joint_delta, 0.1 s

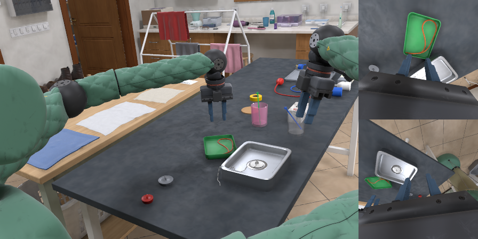R joints 109 54 -96 90 -64 97 -84, 805 -351 243, -14 22 -97, -84 -54 0, 40. L joints 98 13 -92 62 96 -92 74, 965 -36 148, 1 0 -100, 41 -91 1, 35. Torso joints 530. Camera -144 -438 646, 82 42 -39, 41 -91 -10

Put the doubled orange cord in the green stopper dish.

R500499500499500500499500 L505503506507504489505500
